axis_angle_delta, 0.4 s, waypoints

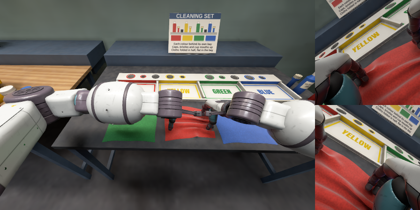R 594 -256 29, 1 0 -100, 100 -8 1, 64, tips 21 16 153, 30 101 155, 6 100 154. L 605 -68 26, 1 0 -100, -100 7 -1, 89, tips 21 -3 153, 30 -113 155, 6 -113 154. Base. Head 0 46. Camera 241 0 502, 70 0 -72, 0 -100 0

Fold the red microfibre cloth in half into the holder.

right position: 1.0 0.0 0.6; rotation: 0.01 1.00 0.00 2.7; gripper: 4.9; thumb: 0.0 0.8 0.0; index: 0.0 -0.8 0.0; middle: 0.0 -0.8 0.0
left position: 0.1 0.0 0.6; gripper: 7.7; thumb: 0.0 -0.7 0.0; index: 0.0 0.7 0.0; middle: 0.0 0.8 0.0
base: 0.0 0.0 0.0
head: 0.1 0.0
